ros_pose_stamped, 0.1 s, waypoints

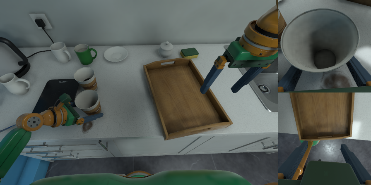R 334 -238 244, 0 0 -100, 0 -100 0, 80. L 399 189 27, 52 -53 -67, -71 -70 0, 80. Camera 125 -2 532, 58 -2 -82, -3 -100 0
right_pose: {position: {x: 0.3336, y: -0.2375, z: 0.2440}, orientation: {x: 1.000, y: 0.000, z: -0.001, w: 0.001}}
right_gripper: {position: 0.0800}
left_pose: {position: {x: 0.3985, y: 0.1889, z: 0.0266}, orientation: {x: 0.844, y: -0.350, z: 0.375, w: 0.159}}
left_gripper: {position: 0.0800}

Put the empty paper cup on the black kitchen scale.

right_pose: {position: {x: 0.3343, y: -0.2368, z: 0.2439}, orientation: {x: 1.000, y: 0.000, z: -0.001, w: 0.001}}
left_pose: {position: {x: 0.3986, y: 0.1887, z: 0.0260}, orientation: {x: 0.844, y: -0.354, z: 0.373, w: 0.155}}
left_gripper: {position: 0.0752}
